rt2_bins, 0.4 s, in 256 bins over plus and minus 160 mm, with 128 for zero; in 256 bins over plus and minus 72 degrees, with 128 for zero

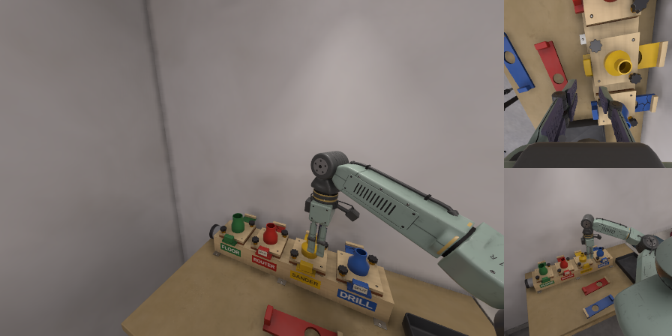R 701 51 205, -1 0 -100, 99 -16 -1, 38. Base. Camera 239 42 570, 85 43 -29, 45 -89 0

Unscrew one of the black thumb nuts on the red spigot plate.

0 179 183 124 127 128 169 175 128 128 128
